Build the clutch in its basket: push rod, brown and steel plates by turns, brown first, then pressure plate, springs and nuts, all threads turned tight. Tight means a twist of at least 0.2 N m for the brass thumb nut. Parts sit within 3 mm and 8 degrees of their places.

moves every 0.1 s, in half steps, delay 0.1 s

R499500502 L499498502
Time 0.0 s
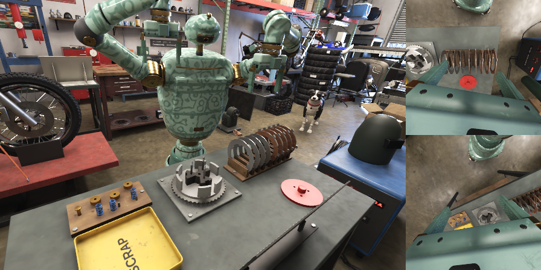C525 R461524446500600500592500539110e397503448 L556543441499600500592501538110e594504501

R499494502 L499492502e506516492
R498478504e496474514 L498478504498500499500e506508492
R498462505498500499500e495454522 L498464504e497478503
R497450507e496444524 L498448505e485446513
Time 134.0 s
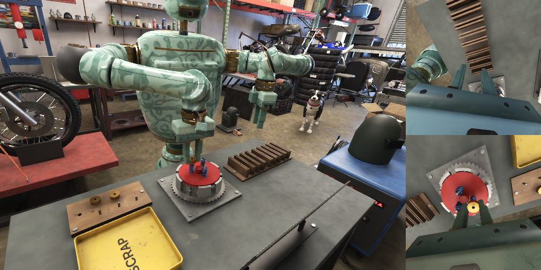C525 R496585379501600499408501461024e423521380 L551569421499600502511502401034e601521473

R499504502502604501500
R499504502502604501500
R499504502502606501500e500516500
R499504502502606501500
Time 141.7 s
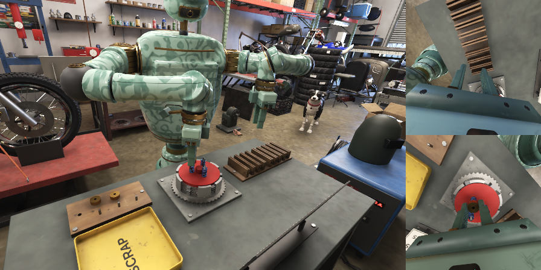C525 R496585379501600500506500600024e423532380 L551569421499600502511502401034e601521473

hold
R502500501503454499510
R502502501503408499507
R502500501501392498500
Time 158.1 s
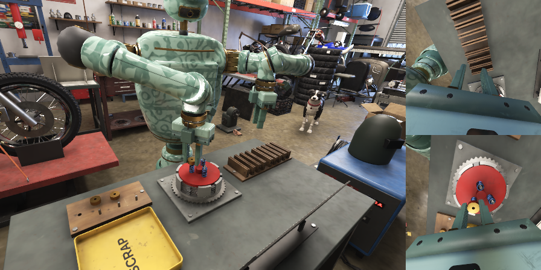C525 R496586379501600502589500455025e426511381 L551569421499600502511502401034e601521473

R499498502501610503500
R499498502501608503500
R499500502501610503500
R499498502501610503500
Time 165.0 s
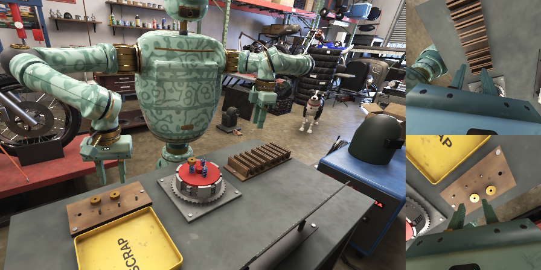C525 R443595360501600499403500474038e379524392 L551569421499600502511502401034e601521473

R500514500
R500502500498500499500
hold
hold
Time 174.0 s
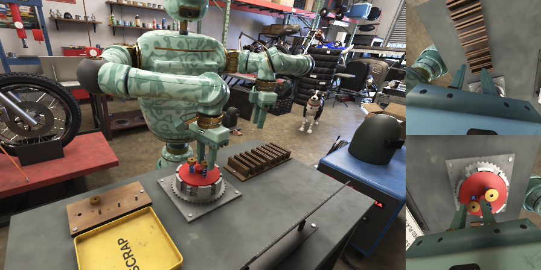C525 R506585375501600500422501563031e433527381 L551569421499600502511502401034e601521473

R500498500500390500500
R499498502500390500500
R499500502500392500500
R499500502500392500500
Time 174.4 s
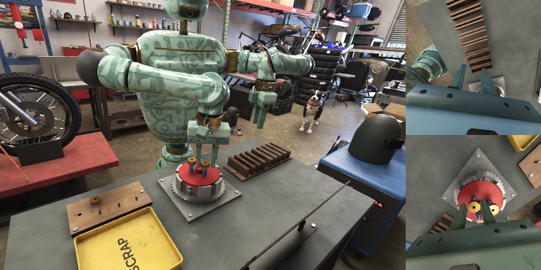C525 R506585375500600500401501485031e434523381 L551569421499600502511502401034e601521473

R500498500499390497500
R500498500499392497500
R497498501500392500500
R499498502500390500500
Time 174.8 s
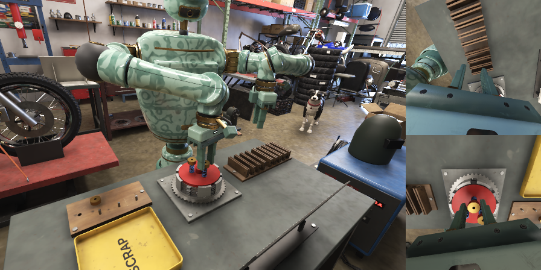C525 R506585375501600500443501418031e434519381 L551569421499600502511502401034e601521473

R500500500500392500500
R500498500498392499500
R499498502500390500500
R499498502500390500500
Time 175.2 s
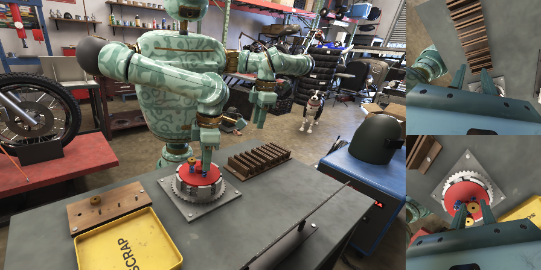C525 R506585375501600500522500402031e435516382 L551569421499600502511502401034e601521473

R499500502500392500500
R500500500500392500500
R500498500500392500500
R500498500501390498500
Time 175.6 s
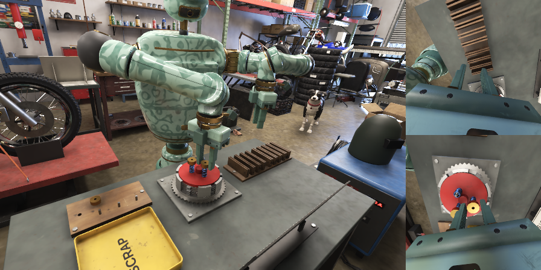C525 R506585375500600500586500449031e436513382 L551569421499600502511502401034e601521473

R499500502501390498500
R497500501500392500500
R499498502498390499500
R500498500498390499500
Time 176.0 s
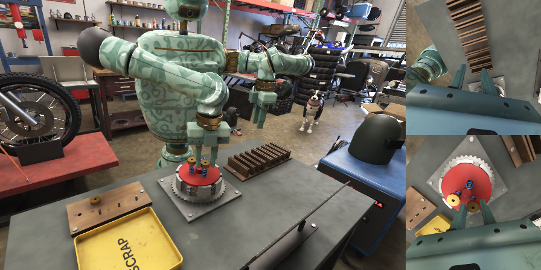C525 R506585375501600500596499529031e436511382 L551569421499600502511502401034e601521473

R500498500500400500500
R499500502500436500500
R499500502500484500469
R500498500500542500500
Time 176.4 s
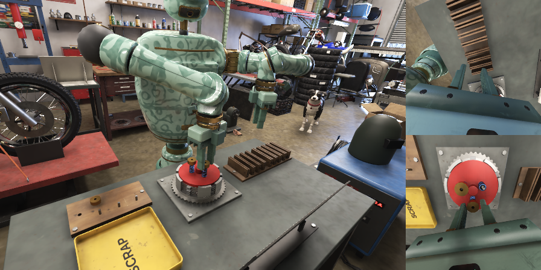C525 R506585375501600500564499577031e436510383 L551569421499600502511502401034e601521473

R500498500500588500500
R501498503500606500500
R501498503502610501500
R501498503502608501500
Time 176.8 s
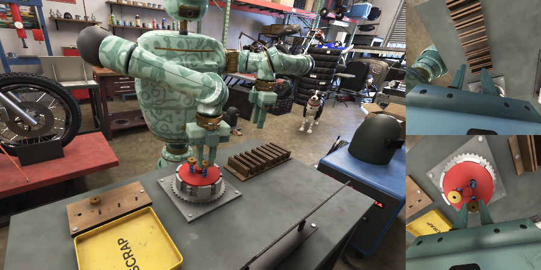C525 R506585375501600500597499524024e436510383 L551569421499600502511502401034e601521473

R501498503500608500500
R501498503500610500500
R501498503500610500500e497518497
R501498503502610501500
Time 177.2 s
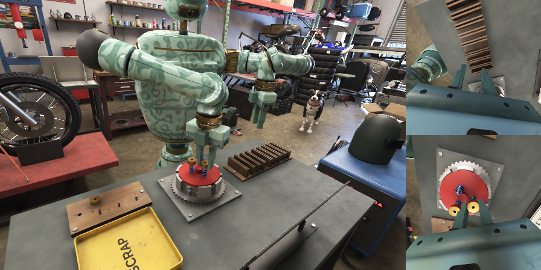C525 R506585375501600500584499445024e435512382 L551569421499600502511502401034e601521473

R501498503502608501500
R502498501500608500500
R504498502500610500500
R504498502502610501500
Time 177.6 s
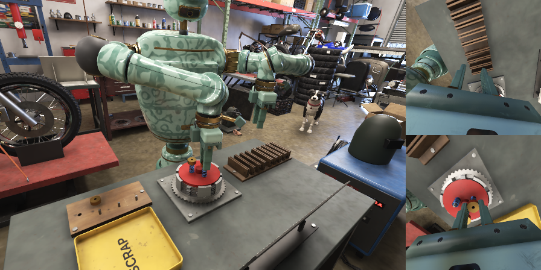C525 R506585375501600500517500401024e434516381 L551569421499600502511502401034e601521473

R504498502502608501500
R502498501500608500500
R502498501500610500500
R502498501500610500500
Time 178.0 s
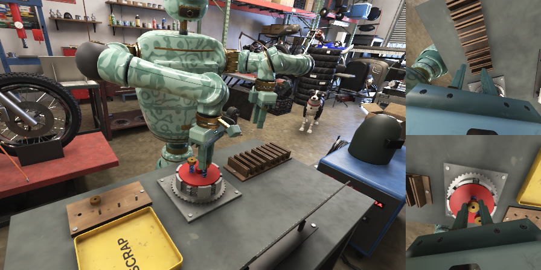C525 R506585375500600500439500420024e434518381 L551569421499600502511502401034e601521473

R502498501500608500500
R502498501500608500500
R502498501500610500500
R502498501500610500500
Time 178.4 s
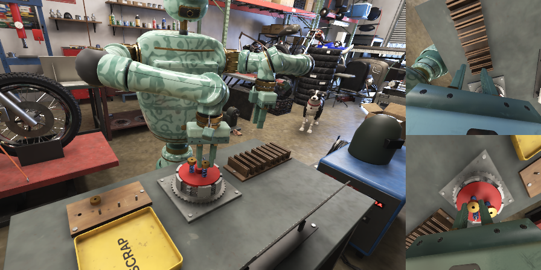C525 R506585375501600500400501490024e434522381 L551569421499600502511502401034e601521473

R502498501500608500500
R502498501500610500500
R502498501500610500500
R500498500500608500500
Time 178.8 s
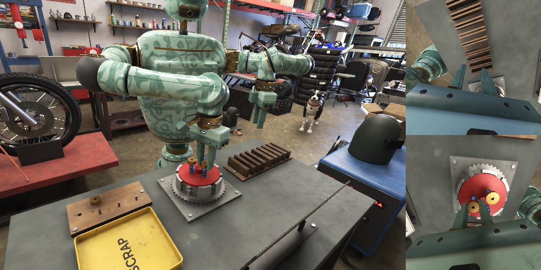C525 R506585375501600500425501567024e433526381 L551569421499600502511502401034e601521473

R500498500500608500500
R500498500500610500500
R502498501500602500500
R502498501500564500500
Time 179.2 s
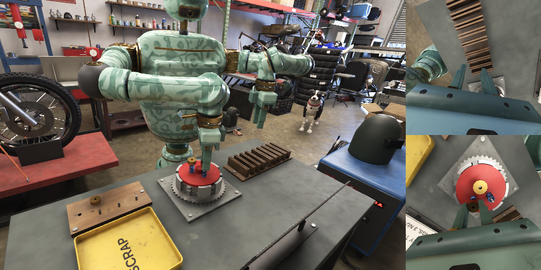C525 R506585375501600500497500600024e433530381 L551569421499600502511502401034e601521473

hold
R499498502500504500500
hold
hold
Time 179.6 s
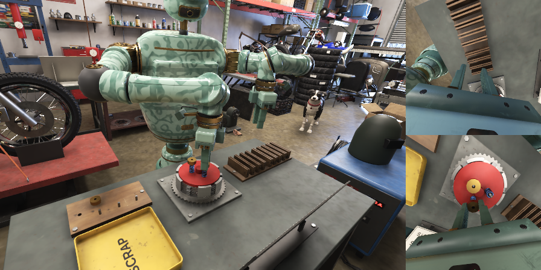C525 R506585375501600500516500599024e433532381 L551569421499600502511502401034e601521473

R501498503503454499510
R502498501503408499507
R500498500501390498500
R499500502501390498500
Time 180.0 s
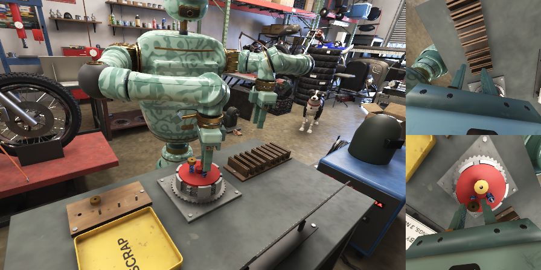C525 R506585375501600501473499596031e433530381 L551569421499600502511502401034e601521473

R497500501499392497500
R499498502499392497500
R499498502498392499500
R500498500498390499500
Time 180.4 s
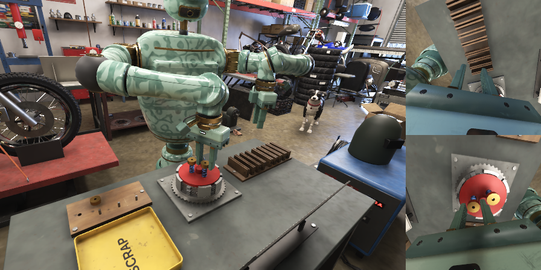C525 R506585375502600501411501546031e433526381 L551569421499600502511502401034e601521473

R500498500498390499500
R500498500501392498500
R499500502501390498500
R499498502499390497500
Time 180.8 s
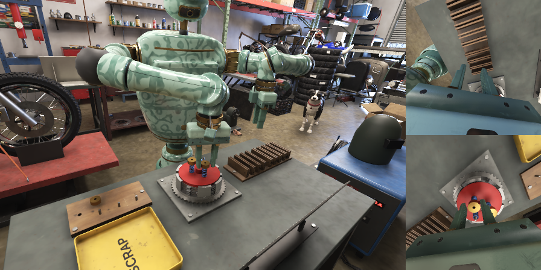C525 R506585375501600502406502466031e434521381 L551569421499600502511502401034e601521473

R499498502498392499500
R500500500498392499500
R500498500499390497500
R499498502499390497500
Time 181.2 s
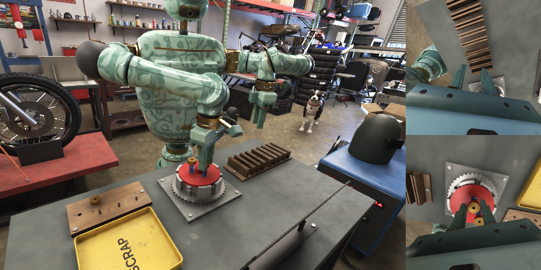C525 R506585375501600501461501408031e434518381 L551569421499600502511502401034e601521473

R497498501499392497500
R500500500498392499500
R500500500500392500500
R500498500500390500500
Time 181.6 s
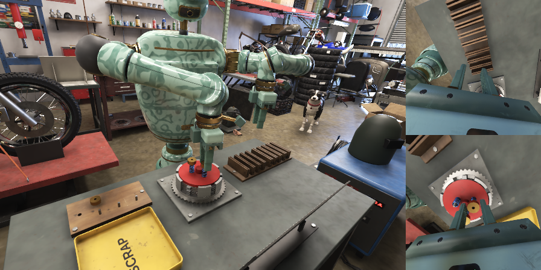C525 R506585375501600501541500409031e435515382 L551569421499600502511502401034e601521473

R499498502499390497500
R499498502499390497500
R499498502499392497500
R500500500498392499500
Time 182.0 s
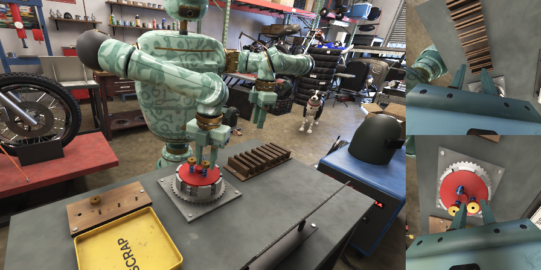C525 R506585375502600501595499469031e435513382 L551569421499600502511502401034e601521473

R498500499500392500500
R499498502500392500500
R499498502499392497500
R499498502499398497500
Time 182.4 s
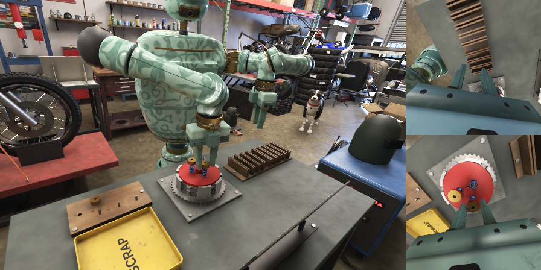C525 R506585375501600501588498548031e436511382 L551569421499600502511502401034e601521473

R500500500498436499500
R500500500500484500469
R500500500502542501500
R499498502501588503500
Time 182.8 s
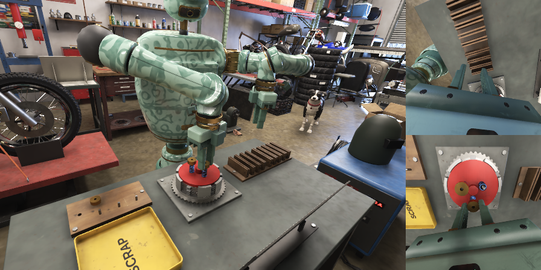C525 R506585375502600501568498574025e436510383 L551569421499600502511502401034e601521473

R499498502501606503500
R501498503502608501500
R501498503502608501500e495518496
R501498503502608501500
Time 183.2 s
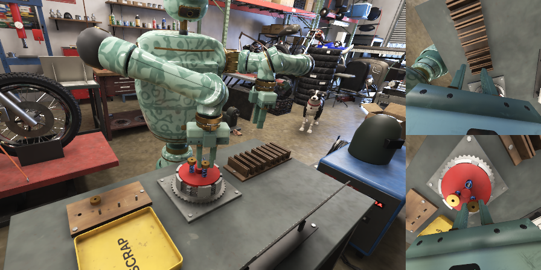C525 R506585374501600501600499504024e436511382 L551569421499600502511502401034e601521473

R501498503502610501500
R501498503502610501500
R503498503501610503500
R503498503501608503500
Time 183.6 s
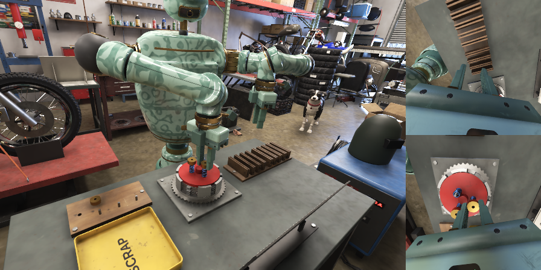C525 R506585375502600501571499430024e434514382 L550569421499600502511502401034e601521473

R503498503502608501500
R504498502502610501500
R504498502502610501500
R504498502503608499500
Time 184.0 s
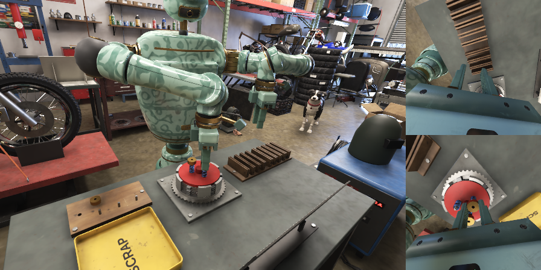C525 R506585375501600500496500400024e434516381 L551569421499600502511502401034e601521473

R504498502503608499500
R504498500503610499500
R504498500503608499500
R503498499502608501500
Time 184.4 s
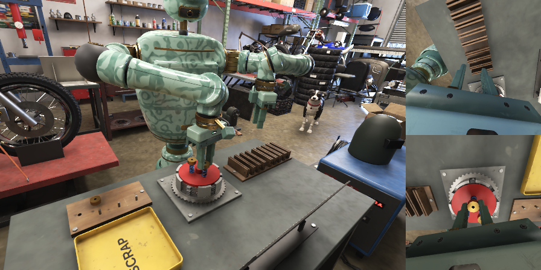C525 R506585375501600501425501434024e434519381 L551569421499600502511502401034e601521473

R503498499502610501500
R503500499502610501500
R503498499500610500500
R503498499500608500500
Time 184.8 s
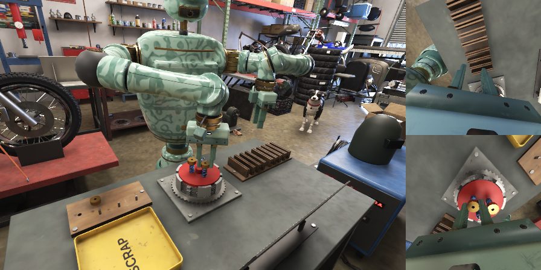C525 R506585375501600501401501511024e433523381 L551569421499600502511502401034e601521473

R501498498502608501500
R501498498502608501500
R501500498501610503500
R500500500501610503500
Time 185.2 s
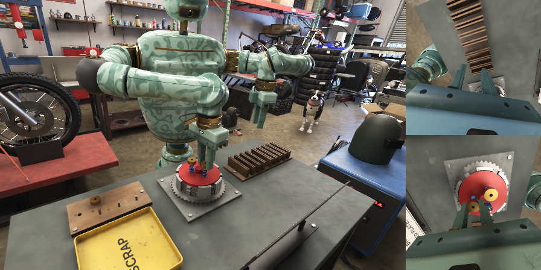C525 R506585375502600501439500580024e433527381 L551569421499600502511502401034e601521473

R500500500502610501500
R500498500502602501500
R500498500502564501500
hold
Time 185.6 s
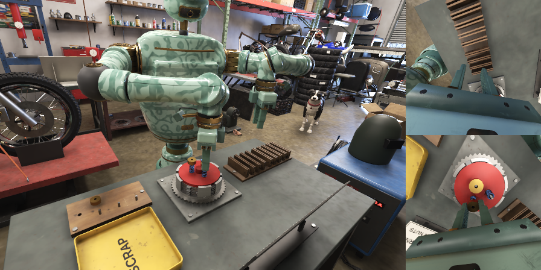C525 R506585375501600500511500599024e433531381 L551569421499600502511502401034e601521473

hold
R499498502502500501500
R499498502502492501510
R499498502503454499507
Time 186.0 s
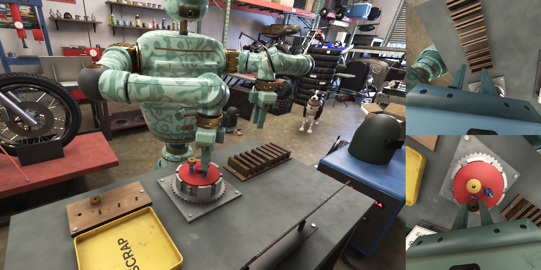C525 R506585375501600500515500599025e433532381 L551569421499600502511502401034e601521473

R497500501503414499500
R497500501500396500500
R499500502500392500500
R499498502501390498500
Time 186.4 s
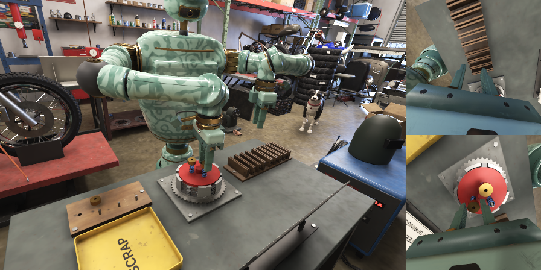C525 R506585375501600501453499588031e433529381 L551569421499600502511502401034e601521473

R500498500499392497500
R499498502499392497500
R499498502499390497500
R500500500499390497500
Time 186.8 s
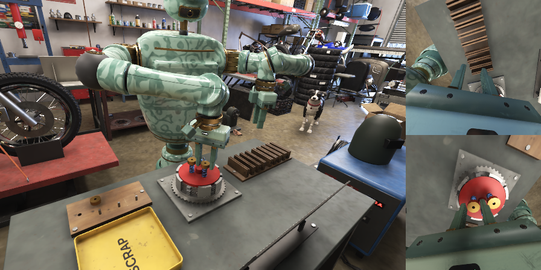C525 R506585375501600502403501526031e433524381 L551569421499600502511502401034e601521473

R500500500499392497500
R499498502501392498500
R499498502498392499500
R500498500499390497500
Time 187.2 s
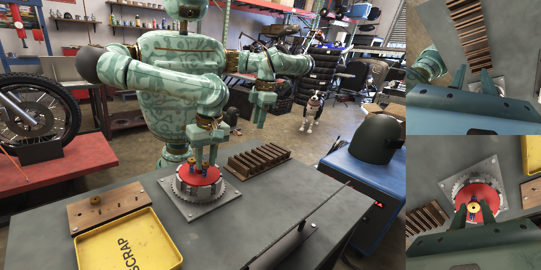C525 R506585375501600502415502447031e434520381 L551569421499600502511502401034e601521473

R500498500499390497500
R499500502499392497500
R499500502499392497500
R499498502501390498500
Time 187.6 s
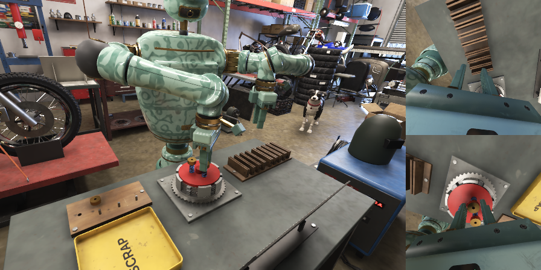C525 R506585375501600502481502402031e434517381 L551569421499600502511502401034e601521473

R500498500501390498500
R500498500499390497500
R499498502499390497500
R499500502498392499500
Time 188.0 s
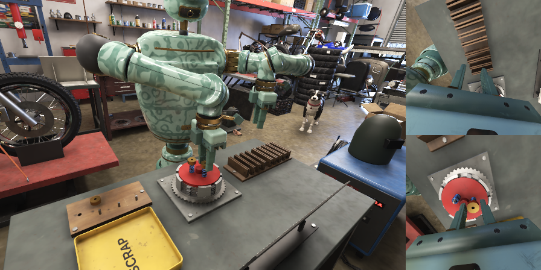C525 R506585375501600502560501420031e435515382 L551569421499600502511502401034e601521473

R500500500499392497500
R500498500499390497500
R497498501499392497500
R499498502501392498500
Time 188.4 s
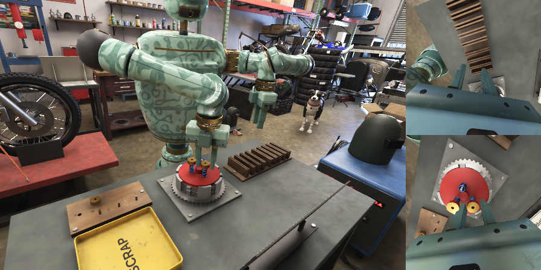C525 R506585375501600501599499489031e435512382 L551569421499600502511502401034e601521473

R500498500500392500500
R500500500498390499500
R499500502499398497500
R499498502501436498500
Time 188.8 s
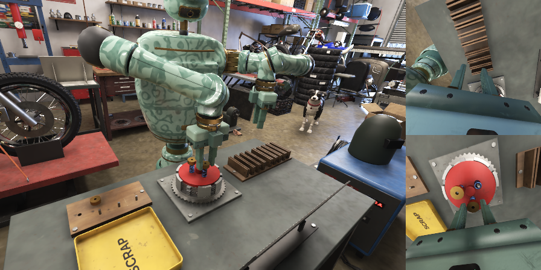C525 R506585375501600502576498565031e436511383 L551569421499600502511502401034e601521473

R500498500500486500469
R500500500499544502500
R499500502499588502500
R499500502502606501500
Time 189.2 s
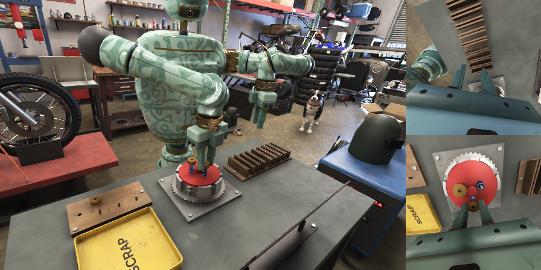C525 R506585375501600501579499561026e436510383 L551569421499600502511502401034e601521473

R499500502502608501500
R499500502501610503500
R499500502501604503500
R501500503499578502500
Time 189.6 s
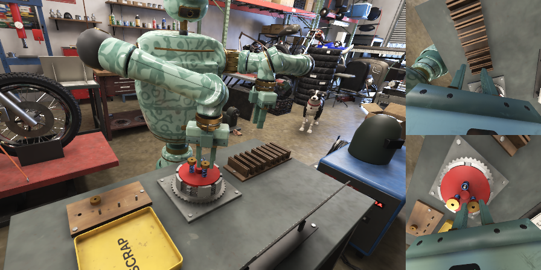C525 R506585375501600502599499484025e436512382 L551569421499600502511502401034e601521473

R501500503500552500500
R501500503502538501500
R499500502502536501500
R500500500500536500500
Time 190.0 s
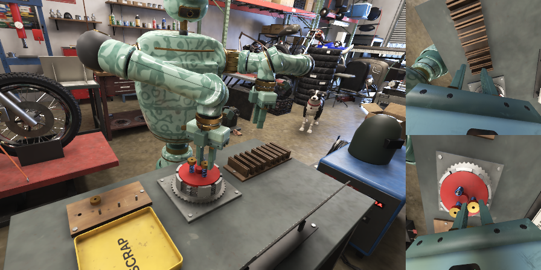C525 R506585375501600502585500447024e435513382 L551569421499600502511502401034e601521473

R500500500499542502500e496512498
R500500500499566502500
R500500500501592503500
R500500500501606503500
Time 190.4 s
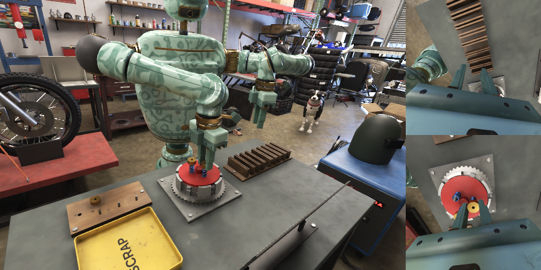C525 R506585375501600502555500416024e435515382 L551569421499600502511502401034e601521473

R500500500501608503500
R500500500501610503500
R499500502503610503500
R499500502503608503500
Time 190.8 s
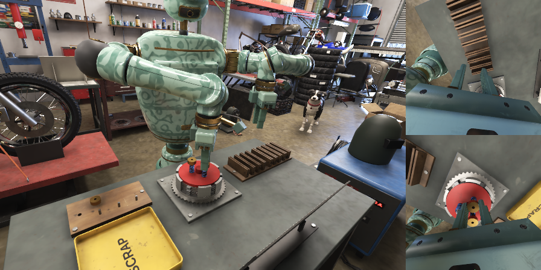C525 R506585375501600501476501403024e434517381 L551569421499600502511502401034e601521473

R499500502503610503500
R499500502502610501500
R499500502502608501500
R499500502501608503500
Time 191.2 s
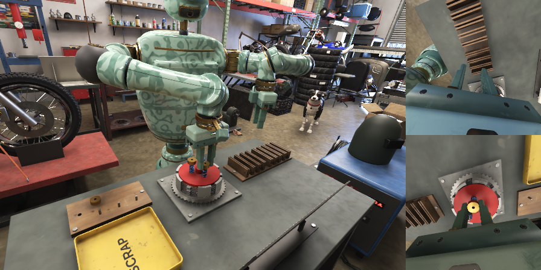C525 R506585375501600501413502451024e434520381 L551569421499600502511502401034e601521473

R499500502501610503500
R501500503501610503500
R501500503503608503500
R501500503503608503500
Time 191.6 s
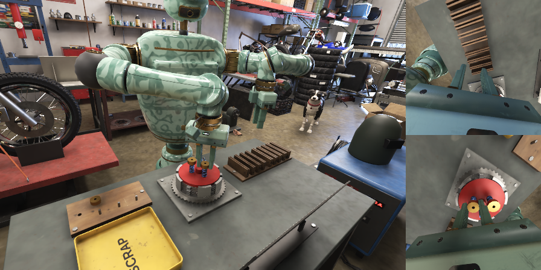C525 R506585375501600501405501531024e433524381 L551569421499600502511502401034e601521473

R502500501501610503500
R502500501501610503500
R502500501501610503500
R502500501501608503500
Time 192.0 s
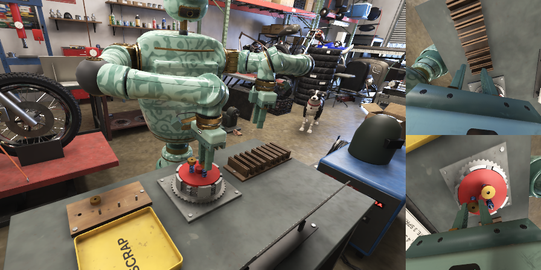C525 R506585375501600501458500591024e433528381 L551569421499600502511502401034e601521473

R502500501502600501500
R502500501502564501500
hold
hold
